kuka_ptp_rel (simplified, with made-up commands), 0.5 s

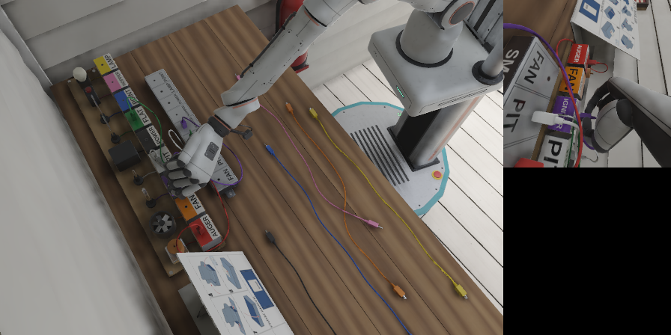R joints -7 52 84 -32 -33 -26, 914 153 85, 82 -20 -54, 30 95 10, 0, tips 24 52 154, 27 81 158, 9 64 89, -14 61 79, -31 60 72. Torso joints 582. Base. Camera 864 703 1119, -15 -44 -89, -94 34 0

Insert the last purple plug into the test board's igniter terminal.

PTP_REL {A1 0.04, A2 0.34, A3 -0.17, A4 0.00, A5 -0.13, A6 0.12}
GRIP(0.3)
SET_thumb({thumb_x 1.2, thumb_y 11.0, thumb_z -7.1})
SET_index({index_x 2.2, index_y -10.2, index_z -8.0})
